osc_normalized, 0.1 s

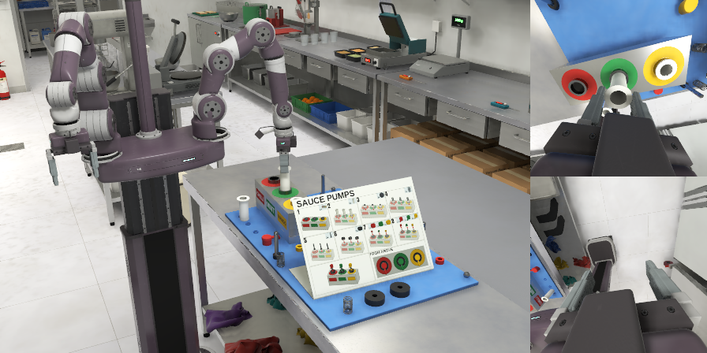R 359 -311 445, 0 0 -100, 0 -100 0, 94. L 109 444 234, 0 1 -100, 87 -49 -1, 48. Base. Camera 1937 -483 1023, -84 39 -37, 44 90 -4

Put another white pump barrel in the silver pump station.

[0.000, 0.000, 0.000, 0.000, 0.000, 0.000, -1.00, -0.002, 0.001, -0.053, 0.000, 0.000, 0.000, 0.12, 0.000, 0.000, 0.000]
